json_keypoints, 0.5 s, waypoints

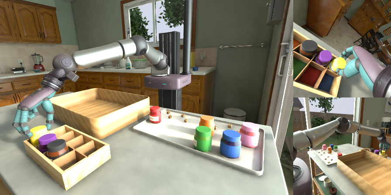R 860 0 83, 8 0 -100, 100 -2 8, 37, tips 16 22 124, 24 74 126, 6 74 125, -10 43 56, -22 42 51. Base. Camera 1013 546 298, -78 -56 -27, -57 82 -5
{"arm": {"points": [850.6, 0.1, 202.8, 831.5, 0.5, 80.9, 888.8, -0.5, 85.4], "thumb": [15.6, 21.8, 124.2], "index": [24.1, 74.4, 125.5], "middle": [6.4, 74.1, 125.1], "ring": [-10.1, 42.7, 55.7], "little": [-21.9, 42.0, 50.7]}, "base": [0.0, 0.0, 0.000]}

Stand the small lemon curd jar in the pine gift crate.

{"arm": {"points": [850.5, 1.6, 189.8, 838.9, 0.7, 68.5, 881.1, 0.0, 71.9], "thumb": [16.8, 37.8, 120.3], "index": [22.9, 65.9, 124.0], "middle": [6.4, 66.5, 123.1], "ring": [-10.6, 42.3, 56.0], "little": [-21.6, 42.0, 50.7]}}
